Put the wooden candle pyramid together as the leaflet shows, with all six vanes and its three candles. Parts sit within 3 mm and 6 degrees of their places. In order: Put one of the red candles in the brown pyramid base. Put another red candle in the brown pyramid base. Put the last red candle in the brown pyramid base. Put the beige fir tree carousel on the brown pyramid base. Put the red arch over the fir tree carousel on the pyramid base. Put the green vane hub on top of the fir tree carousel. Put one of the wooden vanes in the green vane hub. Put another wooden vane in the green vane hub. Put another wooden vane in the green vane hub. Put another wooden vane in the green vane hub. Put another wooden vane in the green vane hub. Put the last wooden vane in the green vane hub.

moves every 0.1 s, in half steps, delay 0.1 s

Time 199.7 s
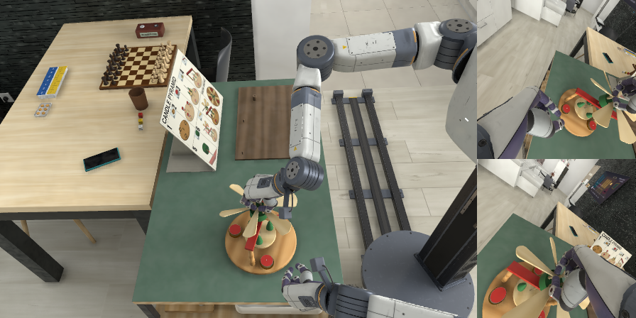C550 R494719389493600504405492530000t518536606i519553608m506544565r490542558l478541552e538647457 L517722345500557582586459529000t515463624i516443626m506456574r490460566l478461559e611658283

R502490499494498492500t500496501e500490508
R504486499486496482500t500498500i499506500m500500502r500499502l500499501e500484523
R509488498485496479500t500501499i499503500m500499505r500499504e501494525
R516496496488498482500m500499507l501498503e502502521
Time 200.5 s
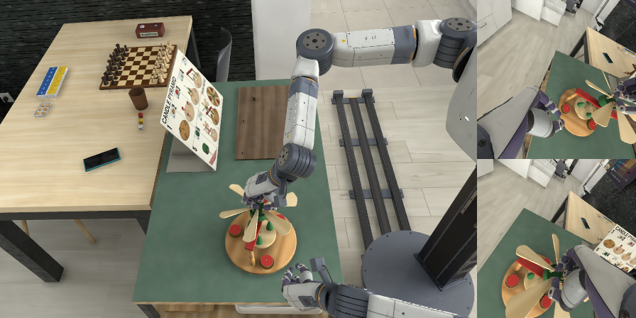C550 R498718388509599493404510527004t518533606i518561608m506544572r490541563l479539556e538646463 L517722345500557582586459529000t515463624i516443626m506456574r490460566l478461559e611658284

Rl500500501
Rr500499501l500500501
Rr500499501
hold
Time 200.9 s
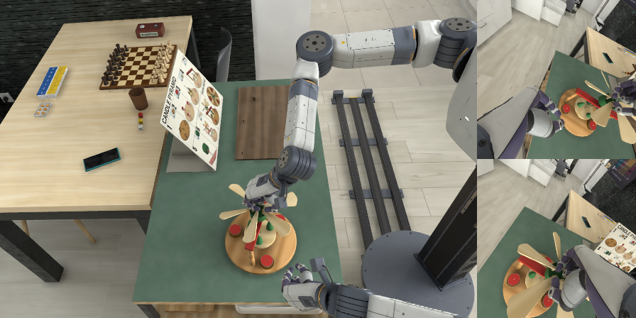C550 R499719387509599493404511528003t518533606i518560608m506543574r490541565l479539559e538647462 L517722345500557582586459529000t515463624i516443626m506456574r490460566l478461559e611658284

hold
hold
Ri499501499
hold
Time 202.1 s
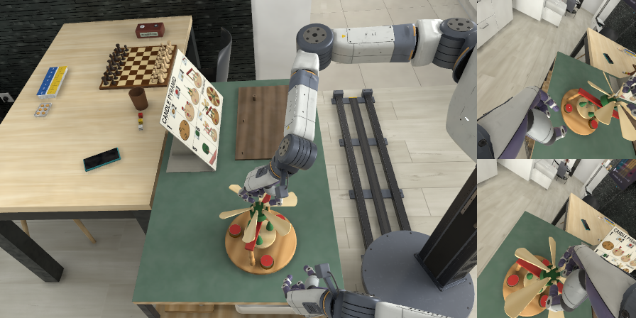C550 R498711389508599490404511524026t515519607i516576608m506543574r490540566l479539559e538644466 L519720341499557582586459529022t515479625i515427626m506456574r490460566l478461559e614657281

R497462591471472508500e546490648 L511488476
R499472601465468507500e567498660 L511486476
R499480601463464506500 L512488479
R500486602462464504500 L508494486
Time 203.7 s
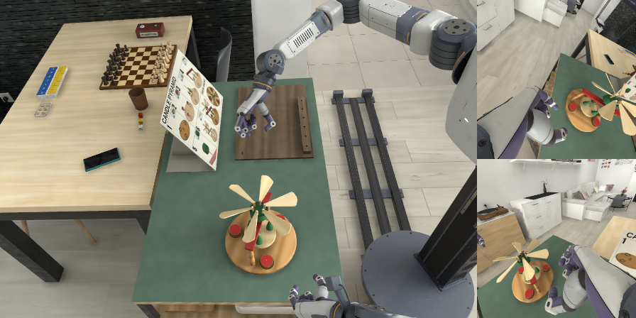C550 R498700441524577440407500463029t516517607i516577607m506543574r490540566l479539559e575646525 L522717334500557582586459529025t515481625i515426626m506456574r490460566l478461559e620656277

hold
hold
hold
hold
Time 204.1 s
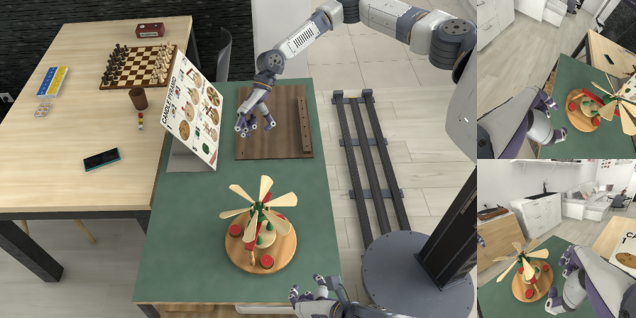C550 R498700441524577440407500463029t516517607i516577607m506543574r490540566l479539559e575646525 L522717334500557582586459529025t515481625i515426626m506456574r490460566l478461559e620656277

hold
hold
hold
hold
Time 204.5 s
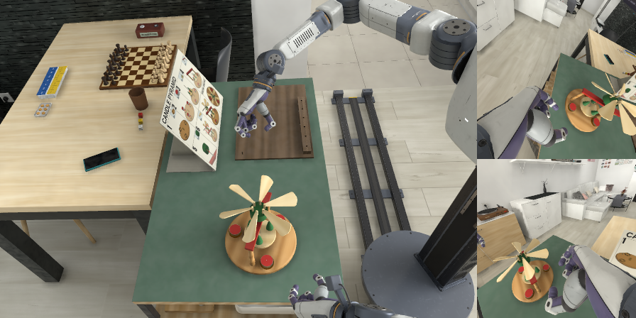C550 R498700441524577440407500463029t516517607i516577607m506543574r490540566l479539559e575646525 L522717334500557582586459529025t515481625i515426626m506456574r490460566l478461559e620656277

done
